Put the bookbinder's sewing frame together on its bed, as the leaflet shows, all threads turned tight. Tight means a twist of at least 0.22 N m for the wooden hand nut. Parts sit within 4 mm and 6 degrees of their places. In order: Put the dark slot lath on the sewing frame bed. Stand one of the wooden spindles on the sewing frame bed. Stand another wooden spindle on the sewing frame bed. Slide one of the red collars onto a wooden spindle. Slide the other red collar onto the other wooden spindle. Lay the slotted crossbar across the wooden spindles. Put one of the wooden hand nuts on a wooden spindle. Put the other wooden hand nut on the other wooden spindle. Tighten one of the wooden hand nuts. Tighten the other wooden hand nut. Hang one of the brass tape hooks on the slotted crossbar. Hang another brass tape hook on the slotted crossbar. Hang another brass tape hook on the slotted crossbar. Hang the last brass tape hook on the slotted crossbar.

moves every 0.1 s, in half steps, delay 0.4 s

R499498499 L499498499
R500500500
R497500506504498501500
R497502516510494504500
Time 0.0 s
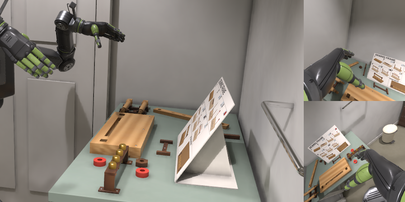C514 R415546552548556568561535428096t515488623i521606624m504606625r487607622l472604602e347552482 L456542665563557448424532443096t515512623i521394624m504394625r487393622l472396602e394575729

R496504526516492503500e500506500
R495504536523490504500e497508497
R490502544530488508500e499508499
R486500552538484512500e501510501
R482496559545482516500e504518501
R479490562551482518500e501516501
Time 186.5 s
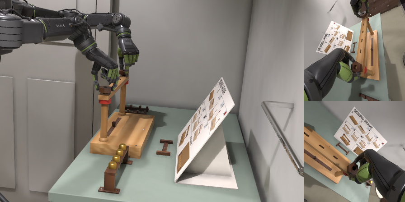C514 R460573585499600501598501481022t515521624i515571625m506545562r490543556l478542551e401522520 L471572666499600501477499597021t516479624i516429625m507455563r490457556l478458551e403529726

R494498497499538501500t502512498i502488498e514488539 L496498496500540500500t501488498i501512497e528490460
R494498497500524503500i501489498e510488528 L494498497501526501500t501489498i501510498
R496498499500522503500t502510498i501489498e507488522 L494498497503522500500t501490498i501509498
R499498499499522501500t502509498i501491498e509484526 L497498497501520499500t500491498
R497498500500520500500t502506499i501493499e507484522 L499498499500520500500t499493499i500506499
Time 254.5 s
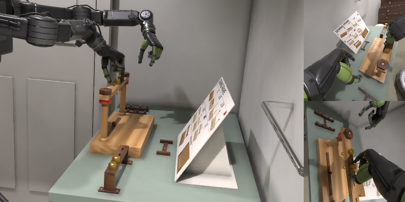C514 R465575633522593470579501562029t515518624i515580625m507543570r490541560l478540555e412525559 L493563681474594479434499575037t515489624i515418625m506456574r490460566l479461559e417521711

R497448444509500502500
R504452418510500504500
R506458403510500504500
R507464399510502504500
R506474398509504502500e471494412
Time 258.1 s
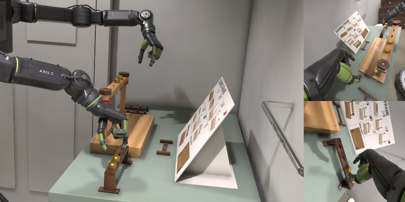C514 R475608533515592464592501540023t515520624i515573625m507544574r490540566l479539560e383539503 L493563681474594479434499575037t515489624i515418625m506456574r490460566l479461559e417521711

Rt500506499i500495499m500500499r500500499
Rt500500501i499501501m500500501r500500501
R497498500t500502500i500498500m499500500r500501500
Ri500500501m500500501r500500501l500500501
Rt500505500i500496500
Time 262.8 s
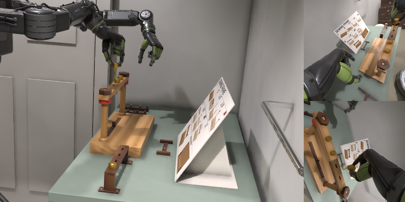C514 R465557617516591460592501539007t515532624i515563625m507545563r490542556l478542551e412519553 L493563681474594479434499575037t515489624i515418625m506456574r490460566l479461559e417521711

hold
hold
R499498499503500500500
hold
R497498497506498500500
R496500496
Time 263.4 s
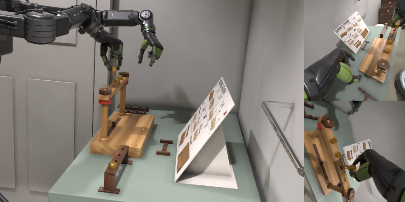C514 R464560619516591462592501539007t515532624i515563625m507545563r490542556l478542551e412522554 L493563681474594479434499575037t515489624i515418625m506456574r490460566l479461559e417521711

R498504496
R500506497
R501506496
R501506496
R498508496
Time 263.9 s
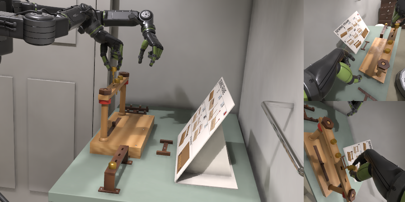C514 R464561619516593466592499540007t515532624i515563625m507545563r490542556l478542551e412523552 L493563681474594479434499575037t515489624i515418625m506456574r490460566l479461559e417521711

R497508497
R496508499e500498503
R496508499
R497508497
R497510497
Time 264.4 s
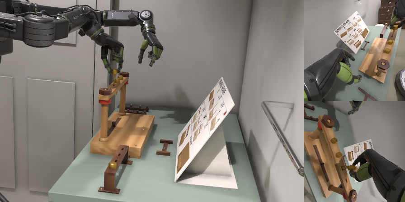C514 R464564619516593465592499540007t515532624i515563625m507545563r490542556l478542551e412524552 L493563681474594479434499575037t515489624i515418625m506456574r490460566l479461559e417521711

R499508499
R497508500
R496510499
R496510499
R497508497
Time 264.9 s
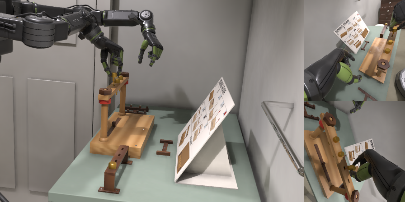C514 R464567619516593466592499540007t515532624i515563625m507545563r490542556l478542551e411525552 L493563681474594479434499575037t515489624i515418625m506456574r490460566l479461559e417521711

R497508497
R497506497
R500504497
R500504497
R499506499
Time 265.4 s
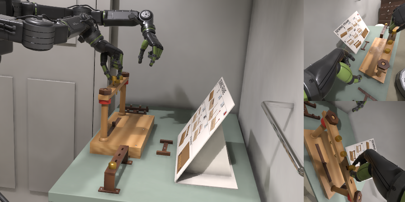C514 R464570619516592465592499540007t515532624i515563625m507545563r490542556l478542551e411527552 L493563681474594479434499575037t515489624i515418625m506456574r490460566l479461559e417521711

R496508499
R496508499
R496508499
R499510499
R499508499
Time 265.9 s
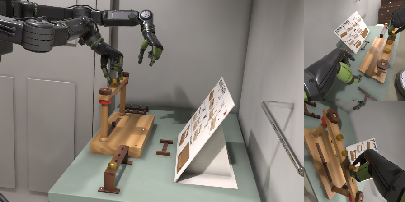C514 R464572619516593465592499540007t515532624i515563625m507545563r490542556l478542551e411528552 L493563681474594479434499575037t515489624i515418625m506456574r490460566l479461559e417521711

R496502499
hold
R497502497
hold
hold
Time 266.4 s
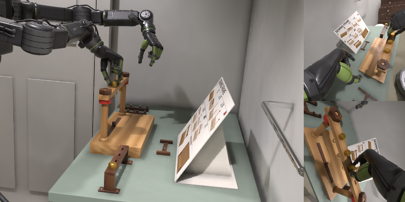C514 R464575619516593466592499540007t515532624i515563625m507545563r490542556l478542551e411530552 L493563681474594479434499575037t515489624i515418625m506456574r490460566l479461559e417521711

R499498499
hold
hold
hold
hold
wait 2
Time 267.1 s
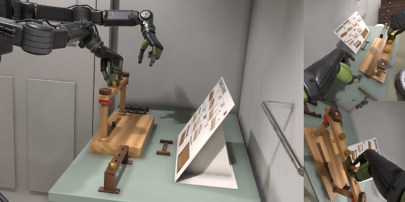C514 R464575619516593465592499540007t514532624i515563625m507545563r490542556l478542551e411530552 L493563681474594479434499575037t515489624i515418625m506456574r490460566l479461559e417521711

hold
Rt502515495i503484494r500501500
Rt501507498i501493498
Rt500499500i500501500r500499500
Rt500498500i500503500r500499500
Rt500496500i500504500
Rt501491500i500508500m500500502r500499502l500499501
Rt501490500i500508500m500498507r500499506l501498505
Rt501494500i500505500m499498508r500499505l500499504
R497496497t500499500i500501500m499499507l501498504
R494484500m500500504r500500502l501498503
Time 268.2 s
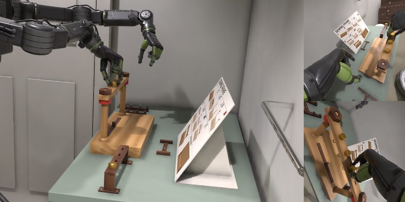C514 R464575619516593466592499540016t514526624i515569625m507545563r490541557l478542551e411530552 L493563681474594479434499575037t515489624i515418625m506456574r490460566l479461559e417521711

R492466503r500500502l501499503
R492458485m500501502r500500502
R496458453r500500502
R501464423r500500502l500500501
R505470405r500500502l500500501
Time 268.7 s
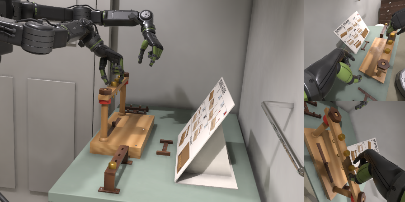C514 R464572619516593465592499540022t515521624i515573625m507543573r490540563l479539558e411528552 L493563681474594479434499575037t515489624i515418625m506456574r490460566l479461559e417521711

R507476396e478484419
R507478393
R505486392
R505498395
R507512393
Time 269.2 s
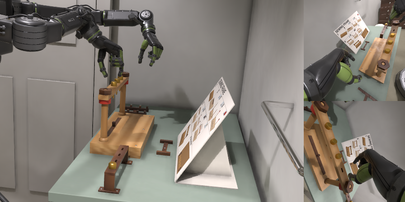C514 R464564602516593466592499540022t515521624i515573625m506544574r490540566l479539559e409525539 L493563681474594479434499575037t515489624i515418625m506456574r490460566l479461559e417521711

R507524393499500501500e455508436
R506536398e454512443
R506544403e455518452
R506554406499502499500e455522457
R505560410e458520463
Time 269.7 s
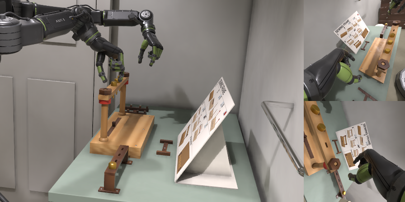C514 R467565570515593465592500540022t515521624i515573625m506544574r490540566l479539559e396525512 L493563681474594479434499575037t515489624i515418625m506456574r490460566l479461559e417521711

R505562413
R505564413
R504562418
R503560425
R505554437
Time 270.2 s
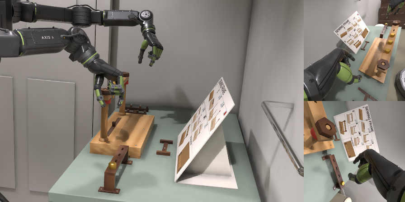C514 R469580545515592465592500540022t515521624i515573625m506544574r490540566l479539559e383530500 L493564681474594479434499575037t515489624i515418625m506456574r490460566l479461559e417521711

R503548452
R502540467
R503530481
R502518491
hold
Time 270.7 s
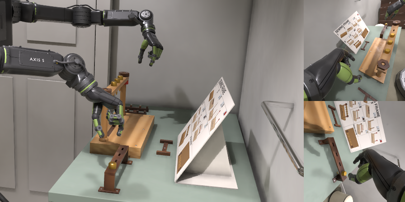C514 R471596526515592465592500540022t515521624i515573625m506544574r490540566l479539559e376535497 L493563681474594479434499575037t515489624i515418625m506456574r490460566l479461559e417521711

hold
hold
R497498500499500501500
R499502499
R501512493
R501526487
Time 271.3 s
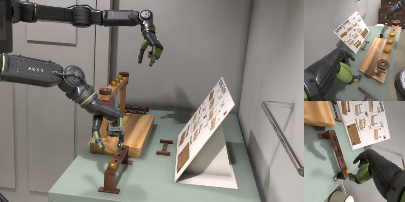C514 R472601524515592465592500540022t515521624i515573625m506544574r490540566l479539559e376537497 L493563681474594479434499575037t515489624i515418625m506456574r490460566l479461559e417521711

R503534484
R503534484
R504530487499500499500
R502524489
R500518492t500505499i500495499m500500499r500500499
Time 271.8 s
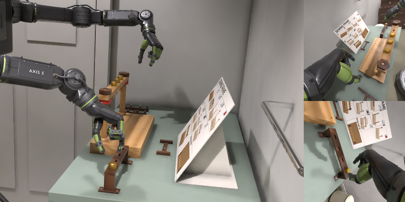C514 R472605522514592464592501540022t515521624i515573625m506544574r490540566l479539559e377539498 L493563681474594479434499575037t515489624i515418625m506456574r490460566l479461559e417521711

R500510494t500501500i500498500m500499500r500500501
Rt500506499i500494499m500500499r500500499l500500499
R497500500t500498501i500501501m500500501r500500501l501500500
Rt500505500i500495500m500500499r500500499l500500499e506494503
Rt500502501i500497501m500500501r500500501l500500501
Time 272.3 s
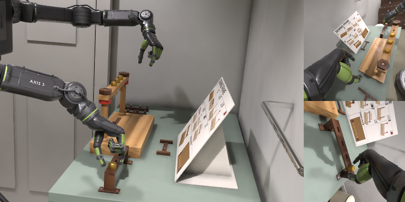C514 R473612519515592464592501540019t515523623i515571625m506544574r490540566l479539559e378542500 L493563681474594479434499575037t515489624i515418625m506456574r490460566l479461559e417521711

R499496499t500503500i500495500
Rt500503500i500495500
Rt500504500i500494500
Ri500497500
Rt499500500i500497499
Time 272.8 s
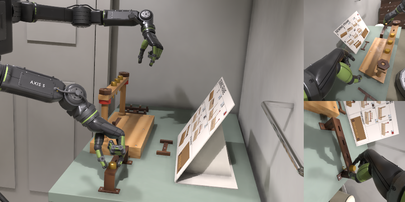C514 R474613519515592464592501540013t515527624i515567626m506543574r490540566l479539559e378541500 L493563681474594479434499575037t515489624i515418625m506456574r490460566l479461559e417521711

Rt500507498i501490497m500500499r500500498l500500499
Rt501514496i502484495m500500497r500500497l501500497
Rt502518494i503481493r500500497
Rm500500497r500500497l501501497
Ri503480493m500500497r500500497
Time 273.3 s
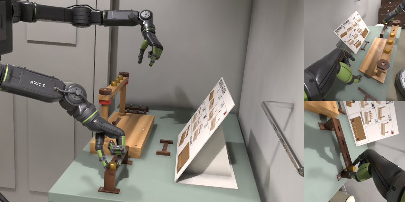C514 R474613519515592464592501540010t515529624i515563626m506543574r490540566l478539560e378541500 L493563681474594479434499575037t515489624i515418625m506456574r490460566l479461559e417521711

Rm500500497r500500497l501500498
Rm500500497r500500497l500500498
Rm500500497l500500498
Rm500500497r500501497l500500498
R497486500
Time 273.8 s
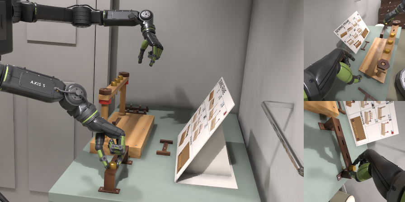C514 R474613519515592464592501540007t515531624i515563626m507544570r490540562l479540556e378541500 L493563681474594479434499575037t515489624i515418625m506456574r490460566l479461559e417521711

R497470500t501516495m500500497l500501498
R499448499
R499434499m500501498r500501499
R499420504
R498414511t501517495r499501499l500501499
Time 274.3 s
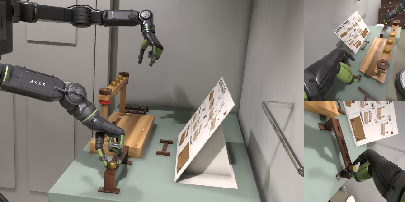C514 R474610519515592464592501540007t515531624i515562626m507544565r490541558l479540552e378540499 L493563681474594479434499575037t515489624i515418625m506456574r490460566l479461559e417521711

R502420540499500501500
R505436572e535474518
R505448590500500503500t502518494r500501499e544482529
R504450595500500503500e544488534
R504452595499500501500e548486540
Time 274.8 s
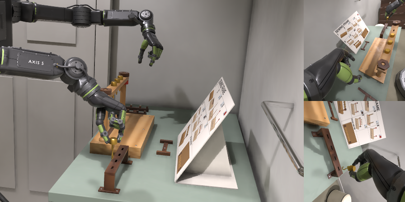C514 R474590522515592463592501540008t515530624i515562626m507545563r490542556l478541551e378532497 L493563681474594479434499575037t515489624i515418625m506456574r490460566l479461559e417521711

R504450595499500501500
R502452593
R501452592499500501500
R500452594
R498452592499500501500
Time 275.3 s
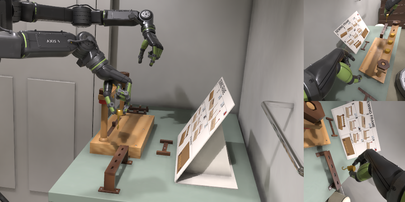C514 R476577548513592463592503540008t515530624i515562626m507545563r490543556l478542551e390528506 L493563681474594479434499575037t515489624i515418625m506456574r490460566l479461559e417521711

R492454592e542474561
R488456594e539470564
R480460592
R470462591501500499500
R458470583503500497500
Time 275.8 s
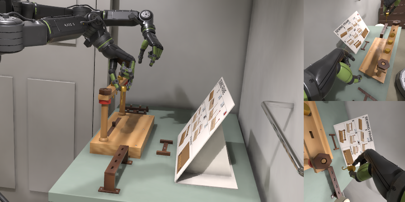C514 R476566571512592462592505540008t515530624i515562626m507545563r490543556l478542551e400524518 L493563681474594479434499575037t515489624i515418625m506456574r490460566l479461559e417521711

R449476572501500496500
R450490560501500496500
R457506548
R472520528501500499500
R488524511
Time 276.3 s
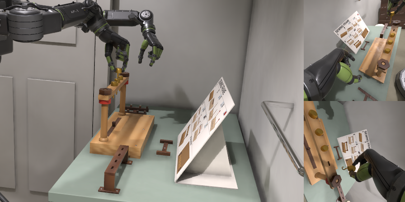C514 R467556597514591462592503540008t515530624i515562626m507545563r490543556l478542551e408518535 L493563681474594479434499575037t515489624i515418625m506456574r490460566l479461559e417521711

R496516499
R497506497
hold
hold
hold
